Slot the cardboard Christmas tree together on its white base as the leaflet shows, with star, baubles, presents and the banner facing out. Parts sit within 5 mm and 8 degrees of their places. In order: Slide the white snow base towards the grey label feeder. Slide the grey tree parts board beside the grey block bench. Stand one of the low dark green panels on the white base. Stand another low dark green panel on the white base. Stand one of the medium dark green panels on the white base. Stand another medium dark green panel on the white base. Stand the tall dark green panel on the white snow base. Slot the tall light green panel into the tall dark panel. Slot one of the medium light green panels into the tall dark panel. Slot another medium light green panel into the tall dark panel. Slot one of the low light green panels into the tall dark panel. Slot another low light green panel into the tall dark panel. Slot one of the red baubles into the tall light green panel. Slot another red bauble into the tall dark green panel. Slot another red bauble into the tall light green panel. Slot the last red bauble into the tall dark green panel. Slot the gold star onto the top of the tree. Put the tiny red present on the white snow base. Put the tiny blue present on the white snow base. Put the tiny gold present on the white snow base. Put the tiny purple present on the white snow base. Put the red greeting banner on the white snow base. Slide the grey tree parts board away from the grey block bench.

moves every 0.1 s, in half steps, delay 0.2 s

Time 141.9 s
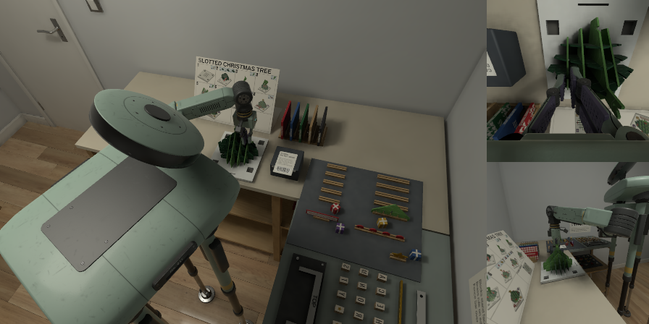C550 R482743483500600500405500532008e396697459

R508452494500484500500
R527466484500474500500
R548480470500466500500
R570490456500464500500e549454516
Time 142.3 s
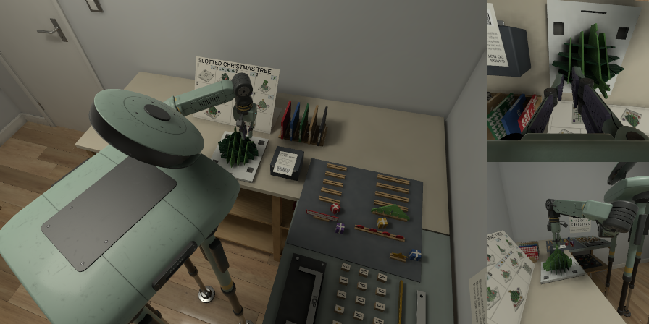C550 R483733482500600500403500524014e398692458

R586494444500464500500e564450522
R594498441500468500500e577472534
R598502440501470498500e587492542
R596504441501472498500e589492536
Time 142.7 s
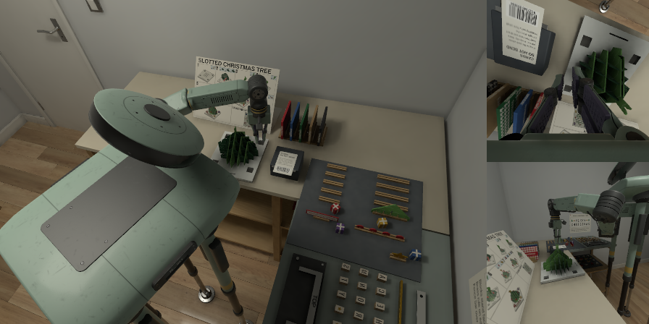C550 R499731472499600500400499498014e408682462

R597502437498474499500e599502537
R594502439498476499500e603506532
R594506441501476498500e608518530
R598506440501476498500e609510520
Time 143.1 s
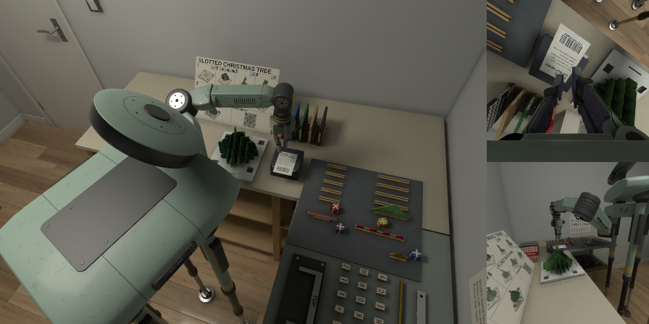C550 R520731459499600500402499479014e428680470

R598508440499478497500e609500507
R596506439501478498500e613510504
R596506439501478498500e615512496
R596508439501478498500
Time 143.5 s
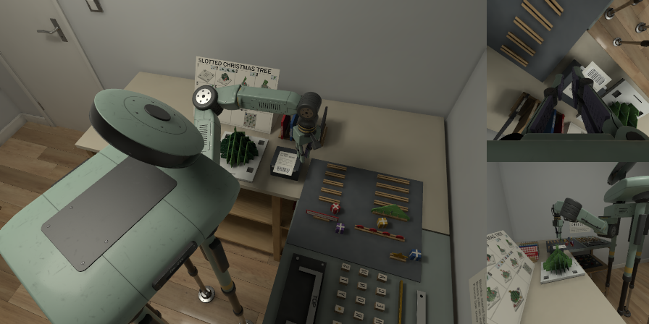C550 R540733447499600500407499462014e452681474

R596508439501478498500
R596508439501478498500
R596508441499478497500
R595510443499478497500
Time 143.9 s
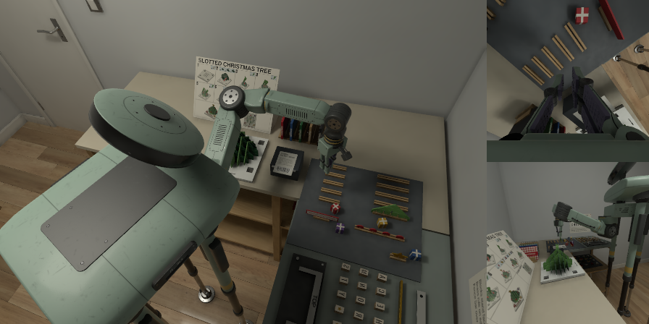C550 R560734433499600500415499448014e476682470

R596510441501478498500
R596510439501476498500
R596508441501474498500
R597510442501472498500
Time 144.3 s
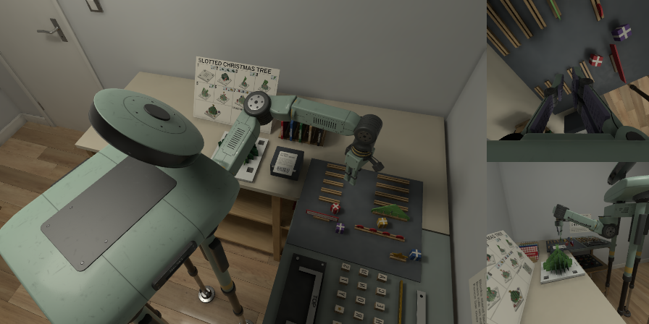C550 R581736420499600500425499434014e497682461

R596512441501470498500
R590512444501468496500
R582512451501464496500
R565510463501464498500
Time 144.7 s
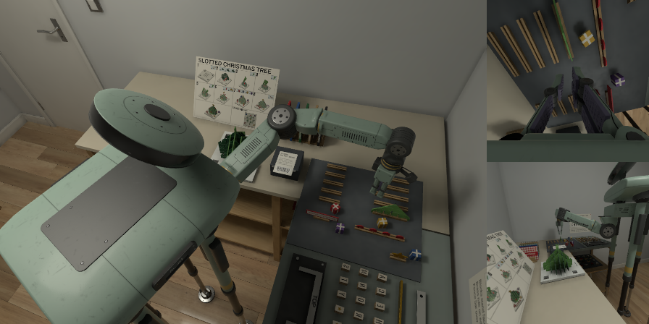C550 R601739407498600500440499420014e517684445

R544508475501468498500
R525504489501476498500
R511502497501486498500
R504502501501494498500
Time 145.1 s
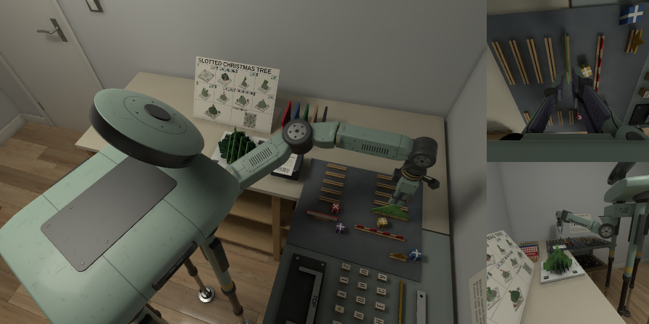C550 R613741400499600500462500408014e528688430

hold
hold
R499506502
R499514502
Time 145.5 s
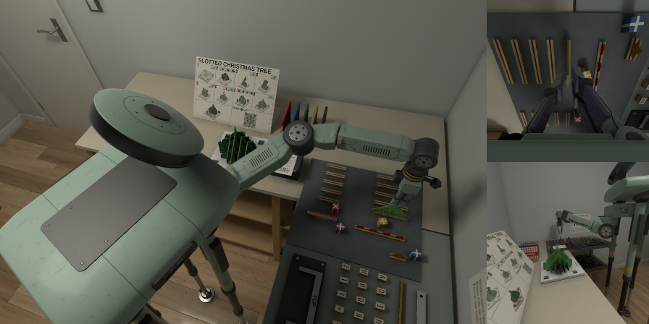C550 R614741400499600500466500406014e529688429

R499520502
R499522502
R499522502
R500520500
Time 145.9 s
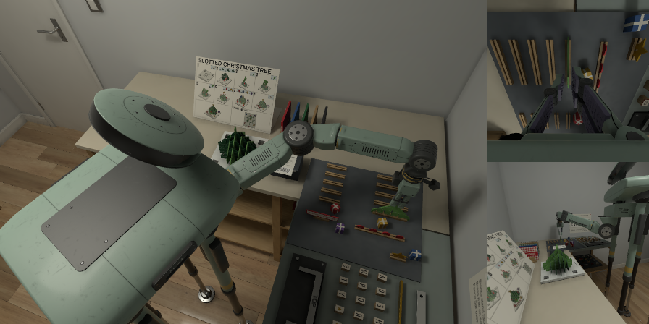C550 R614744400500600500466500406014e529689430

R501514498
R499510497
hold
hold
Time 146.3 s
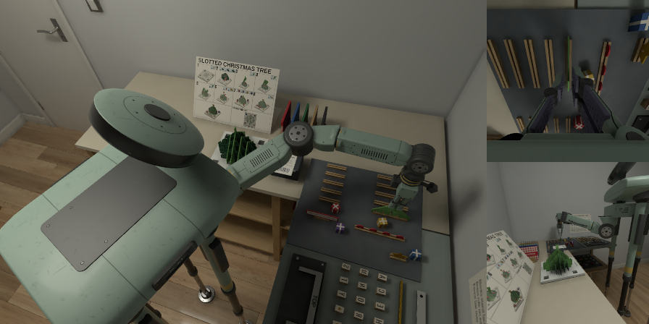C550 R614748400500600500466500406014e529691430

hold
R500500500498498499486
hold
R500500500500500500500
hold
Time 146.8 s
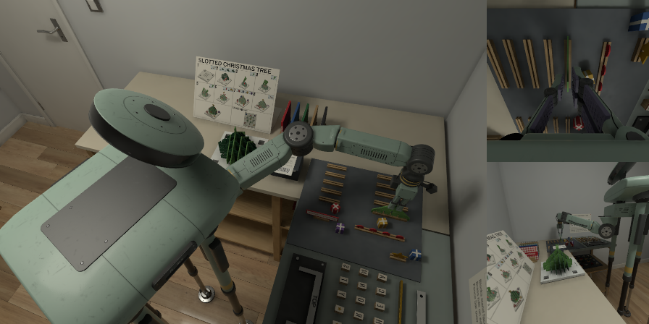C550 R613748400500600500467500406012e529691431

hold
hold
hold
hold
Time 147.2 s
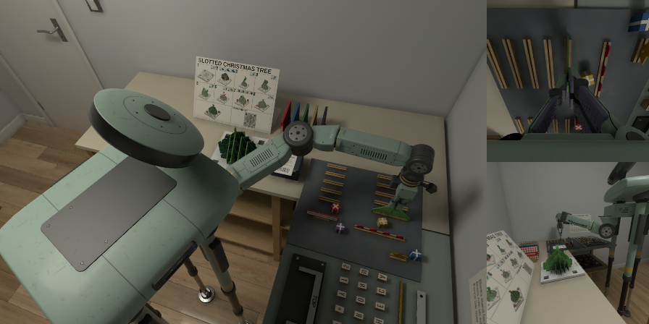C550 R613748400500600500466500406002e529691431

R500482500
R499466502500498500500
R492466506500488500500
R481476513500476500500
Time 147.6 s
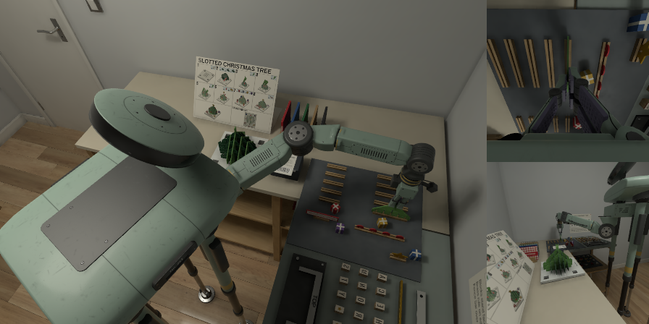C550 R614746400500600500466500406002e529691431

R458472526500468500500
R435464537500466500500
R418458549500466500500e432474576
R413458551499470502500e429482573
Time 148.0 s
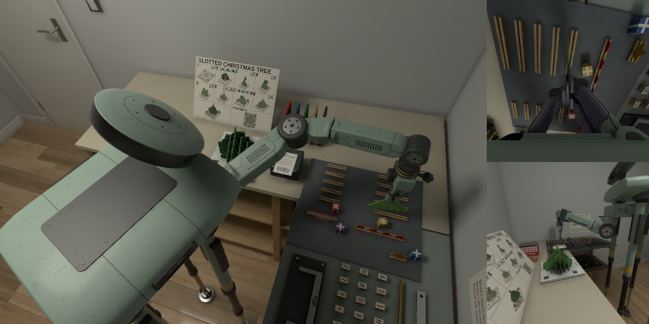C550 R607739404500600500484500401002e525686435

R411460552499472504500e426488570
R408458554499474504500e423492567
R408460556499478502500e419490559
R408462556499480502500
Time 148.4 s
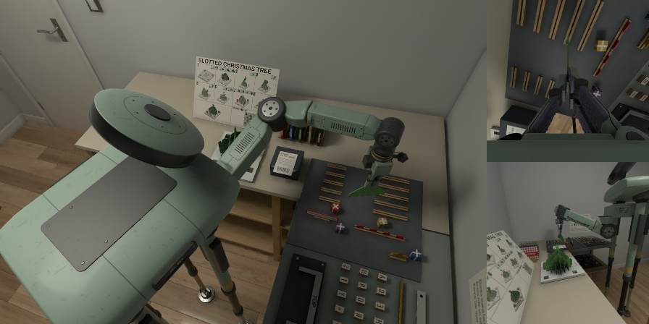C550 R589730414501600500506500400002e509681451

R408462554499480502500
R408462554499478502500e414492543
R408464554499480502500e418510542
R408464556499480504500e414508537
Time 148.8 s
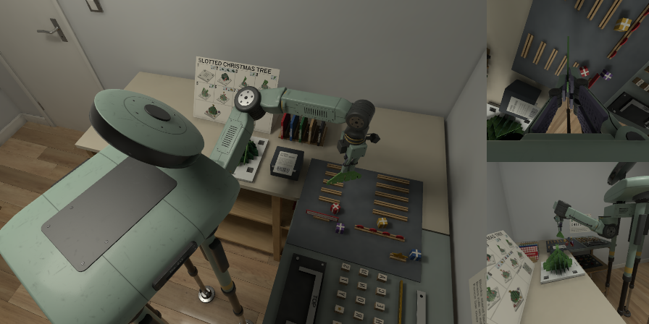C550 R567721427501600500523500403002e486677464

R406464555499482504500
R406464555499482502500
R406468555499482502500
R408468556499482502500
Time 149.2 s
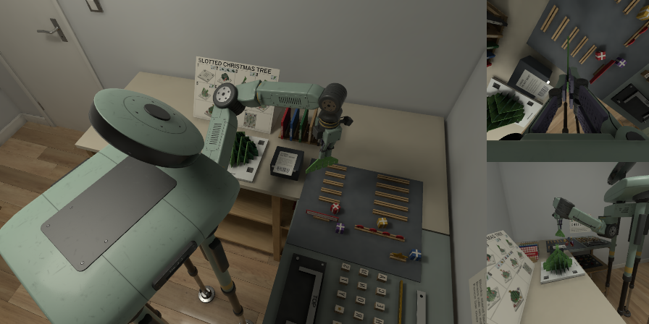C550 R550715437501600500535500406002e472678470

R406470555499482502500
R403470558499482502500e398492491
R406472555499482502500
R405472557501480503500
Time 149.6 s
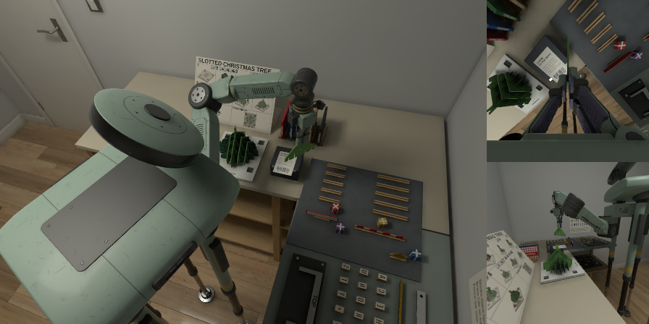C550 R530708449501600500547499412002e450677472

R408476556499480502500
R405478557499480502500
R405480557499480502500e411500468
R403482558500480500500e410488455
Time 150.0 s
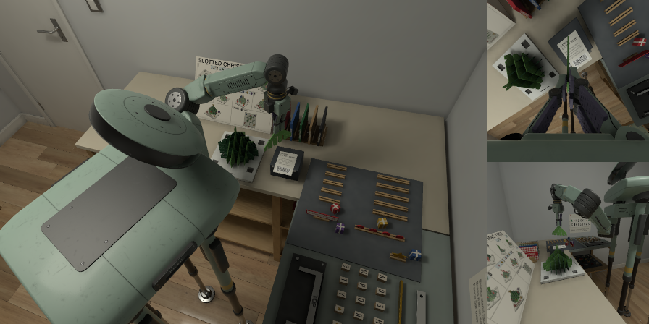C550 R508702462501600500561499420002e425678467

R403486556501480498500
R405490557502478494500e415506451
R405496557503476492500e417500440
R406502555504474495500
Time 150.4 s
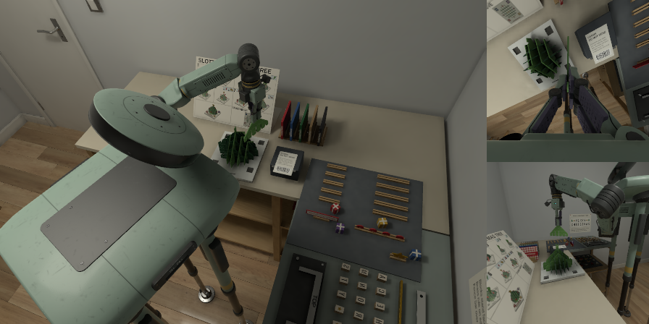C550 R490699472502600500571498429002e410677461

R406514555502472501500
R411530552498468506500e454508459
R426546545497466508500e462504462
R442558533497468508500
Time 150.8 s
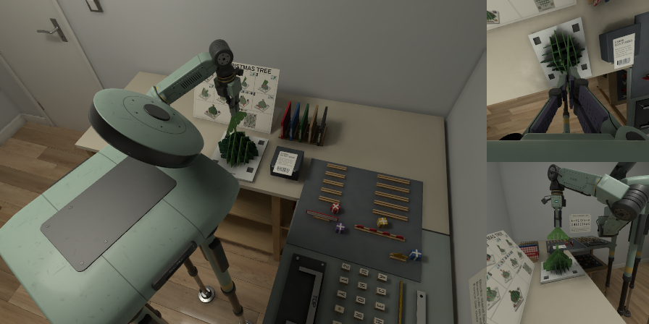C550 R470701484505600502583497445002e395680450

R463572521498472506500
R482576511499478504500
R492564504499488502500
R500540500
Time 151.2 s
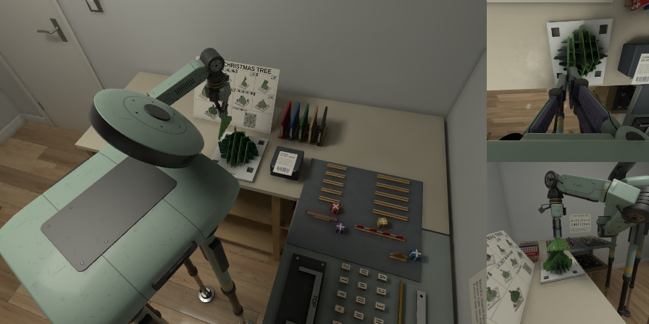C550 R459714491500600500594500465002e388683444

R500522500
hold
hold
hold
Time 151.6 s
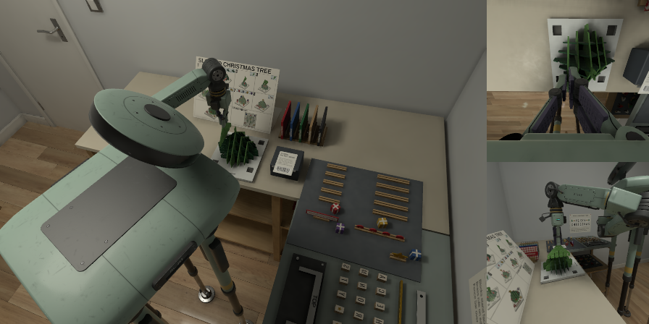C550 R458722491500600500595500468002e386687444

R500504500
R502508501
R500518500
R501526498
R500532500
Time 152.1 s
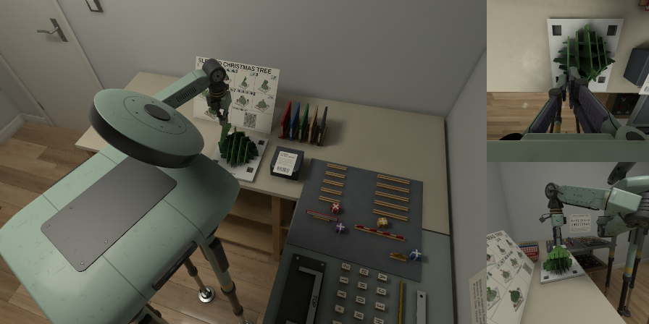C550 R458723491500600500595500468002e386687444

R500530500
R500530500
R500530500
R500532500
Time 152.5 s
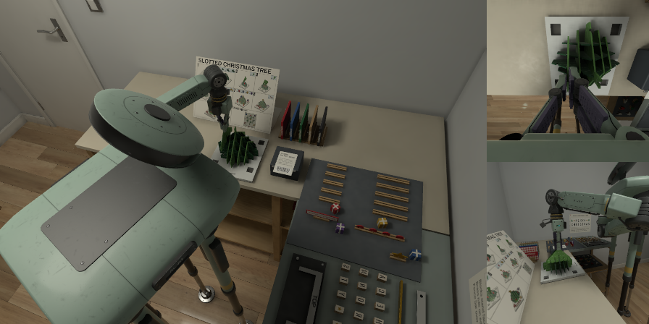C550 R458731491500600500595500468002e384691444

R500530500
R500530500
R498530499
R498528499
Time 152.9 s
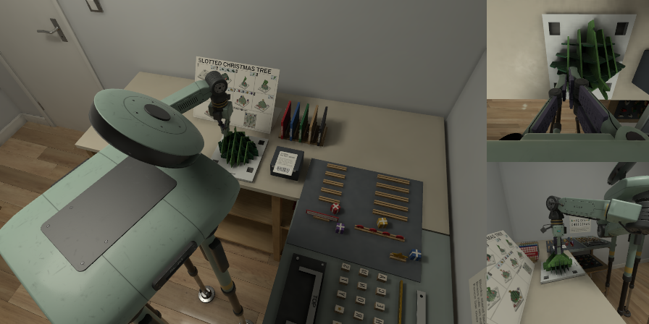C550 R458736491500600500595500468002e383693444

R500524500
R500514500
R500508500500500500510
R500504500500500500503
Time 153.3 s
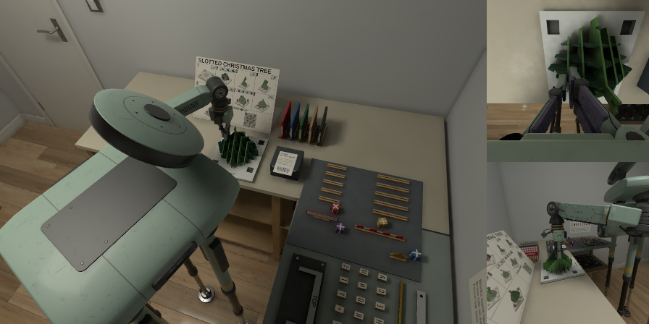C550 R458742491500600500595500468002e382696444

hold
hold
hold
hold
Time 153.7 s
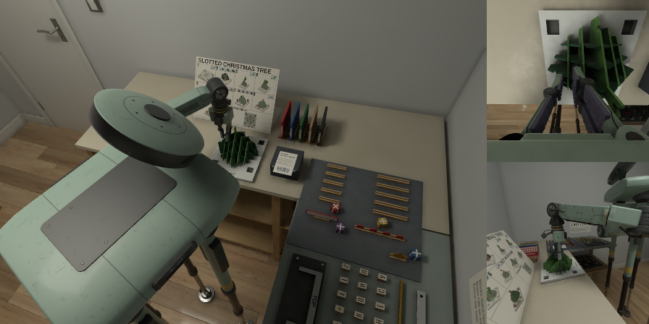C550 R458743491500600500595500468016e382697444

hold
hold
hold
hold
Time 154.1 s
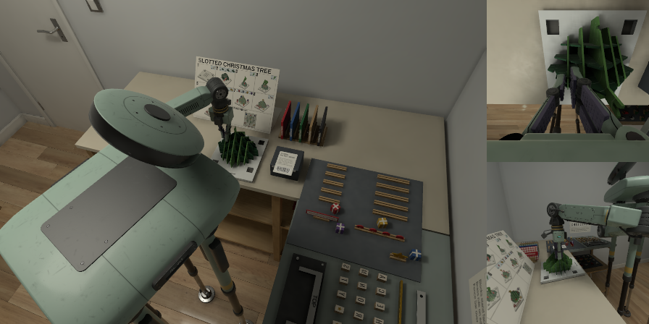C550 R458743491500600500595500468008e382697444

R500484500
R500464500500500500504
R500438500
R503422499500504500500
R511410491500516500500
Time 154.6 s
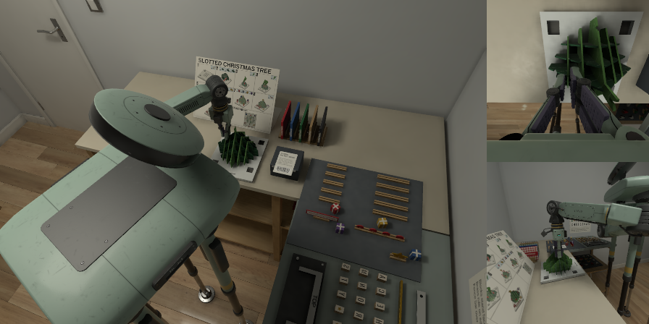C550 R458739491500600500595500468009e383695444

R523412480500530500500
R544426464500536500500
R561444451500536500500
R575464439499536502500
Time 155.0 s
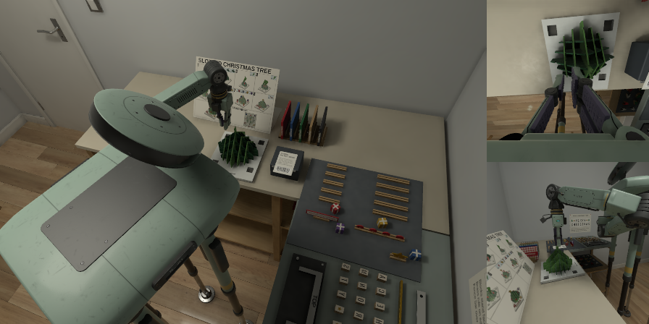C550 R461719488500600500589500454012e388685446

R582482432497534501500
R582496432498530499500
R582504432498526499500
R584510431500524500500
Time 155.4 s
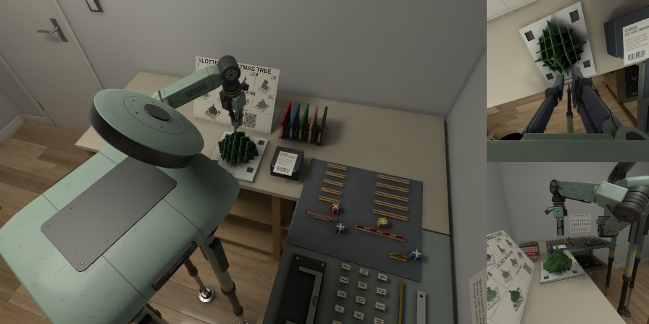C550 R475713477499600500576501435012e394681450

R585516429501524498500
R582520432499522497500
R579522434498520499500
R584526431498520499500e585504547
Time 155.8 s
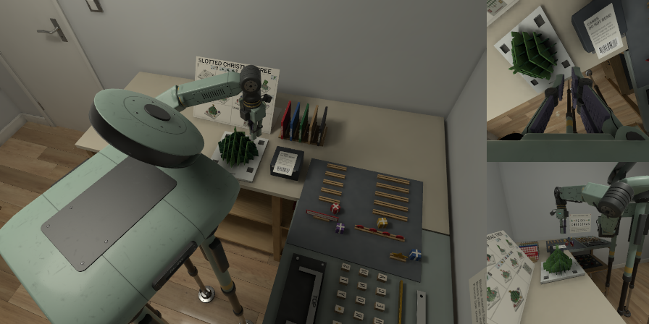C550 R493715462499600501563501422012e406676457

R582528432499520497500e594524554
R581530434499520497500
R581532434499520497500e604514535
R579532434499520497500e609524532
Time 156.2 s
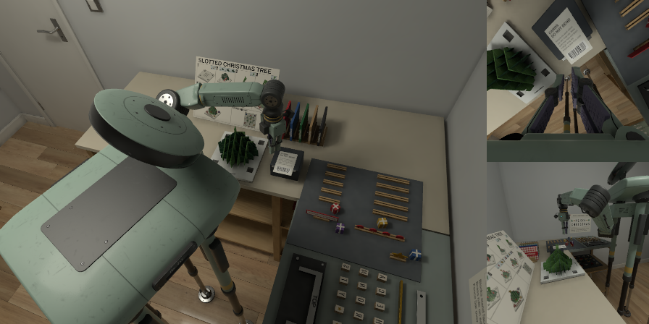C550 R512721446499600500549500413012e429676468

R578534436499520497500e609518522
R578534436500520500500e608510511
R578536436501520498500e617530510
R578538437501520498500e614538505
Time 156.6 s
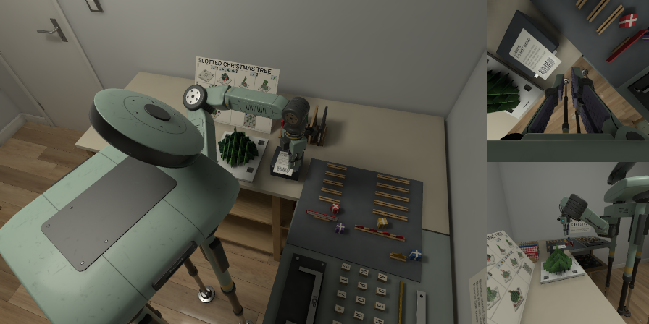C550 R529728432499600500535500406012e453679473

R578540437499520497500
R578540436499520497500
R578538437501520498500
R578540437501522498500
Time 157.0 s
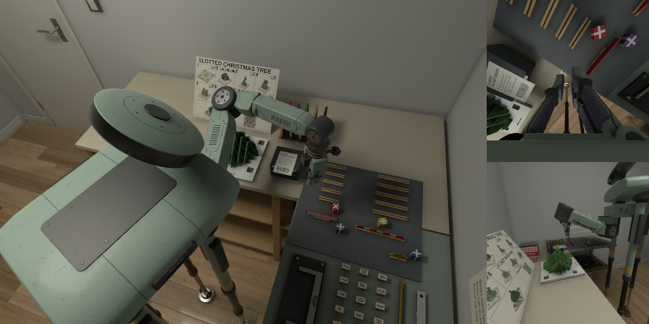C550 R546736418499600500521500402012e477684471

R578542437499524497500
R578544437499528497500
R578544437499530497500
R575544441501532498500
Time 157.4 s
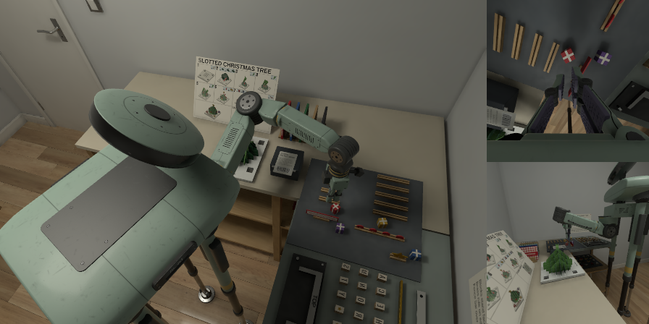C550 R560743406499600500507500400012e493687465

R568542447501534498500
R551534460499532497500
R534522475499528497500
R518512489501522498500
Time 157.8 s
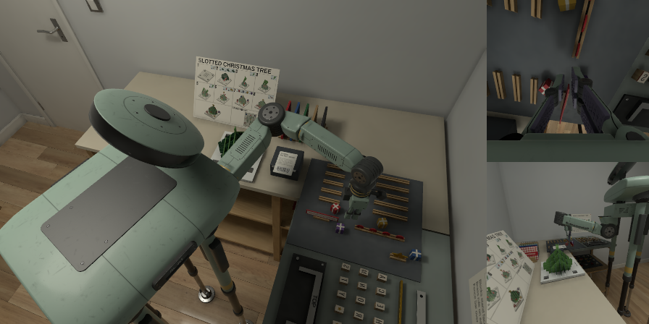C550 R576752393499600500483500401012e511693455

R509506497501514498500
hold
hold
hold
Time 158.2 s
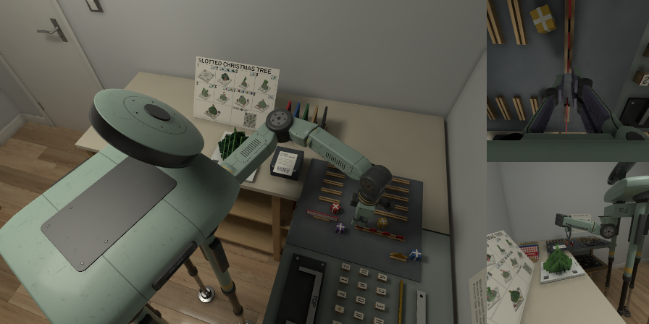C550 R580756389500600500467500406012e515695451

R500508500500502500500
R500516500
R500518500
R500518500
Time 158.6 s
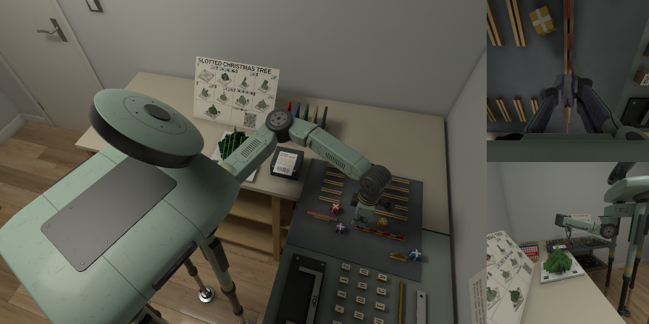C550 R581756389500600500466500406012e515696452

R500518500
R500518500
R499514502
R499508502
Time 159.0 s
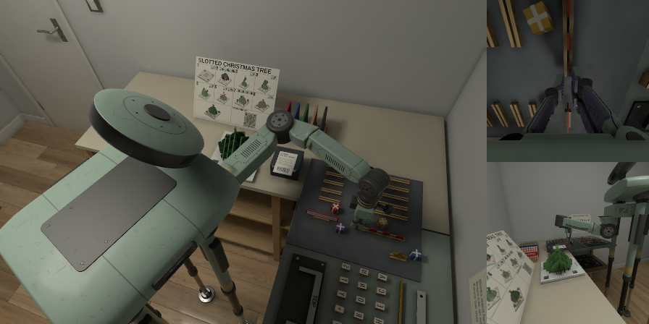C550 R581760389500600500466500406012e516697452

hold
hold
R500500500500500500488
hold
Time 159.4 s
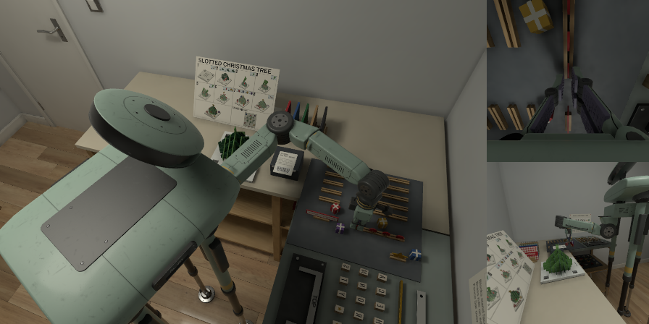C550 R580762389500600500466500406012e516698452

hold
hold
R500500500
hold
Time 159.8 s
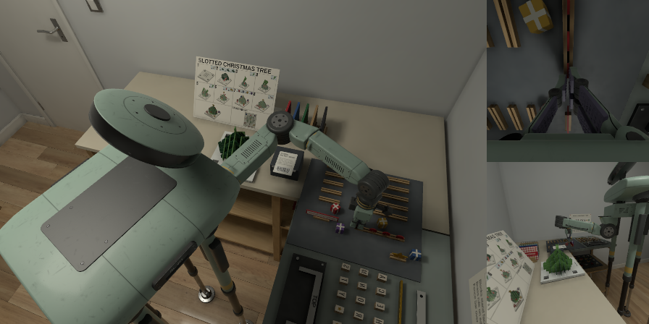C550 R580762389500600500466500406002e516698452

hold
hold
R499484502
R495468503
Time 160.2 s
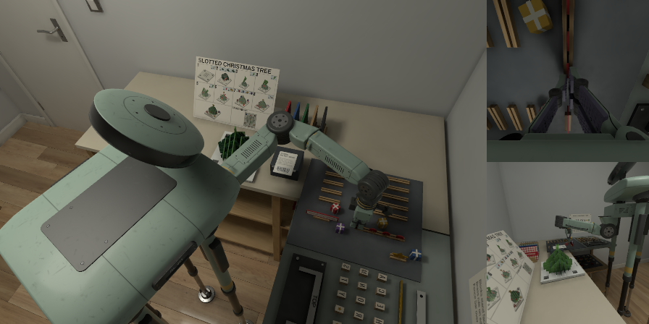C550 R580762389500600500466500406002e516698452

R481456513
R462452525
R442454542e446482543
R424458551499498502500
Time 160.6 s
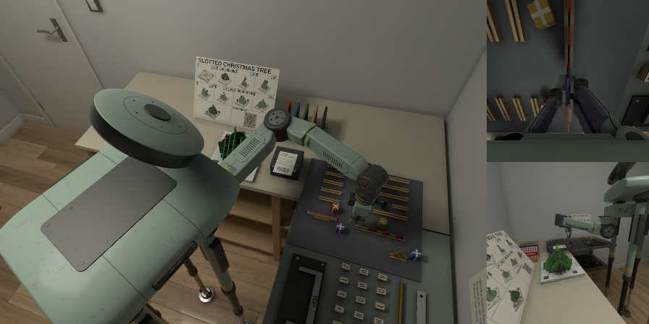C550 R578755391500600500466500406002e514696453

R416466556
R411470559
R410474561
R408478562
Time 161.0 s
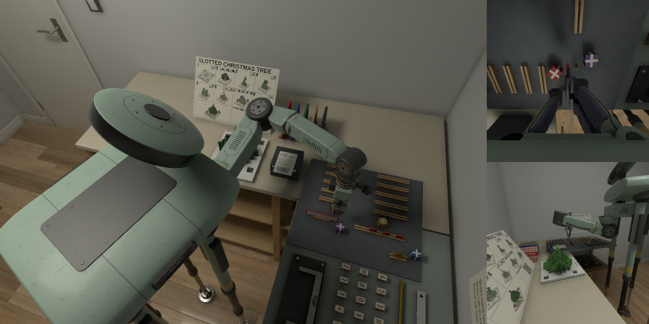C550 R562747402501600500467500406002e499691463

R408482560
R411484559e393512536
R410484561
R408486562
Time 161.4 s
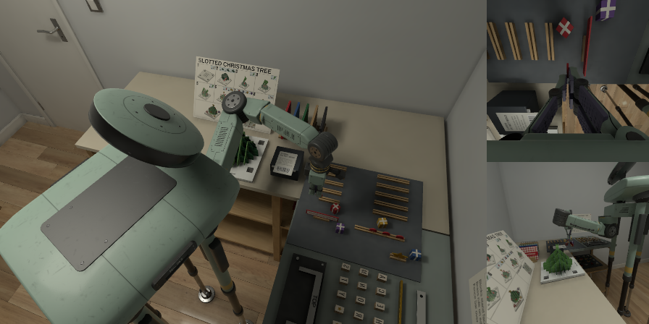C550 R542742415501600500467500406002e477690473

R407488564
R408490562e374506500
R408492562e365496487
R408492562e364502478
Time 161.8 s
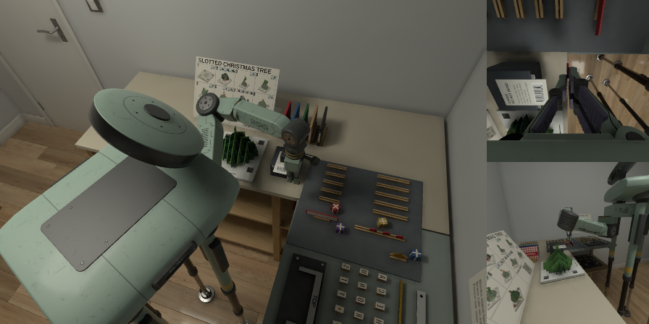C550 R523739428501600500467500406002e453694478

R408494562e365496463
R408496562e368500454
R408496562e372494440
R406498561e375490427
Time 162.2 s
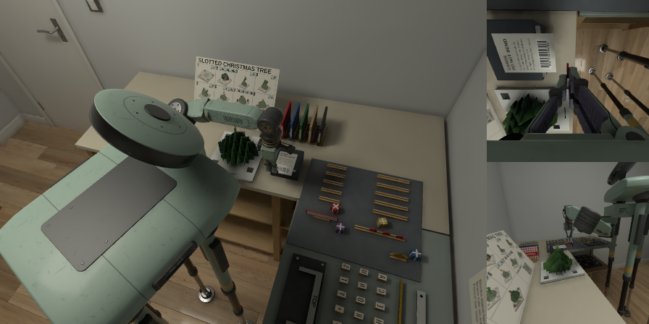C550 R501738442500600500467500406002e417694471

R407500564e386490420
R410502563500498500500e401494416
R410506563e415500419
R410510561e429500422
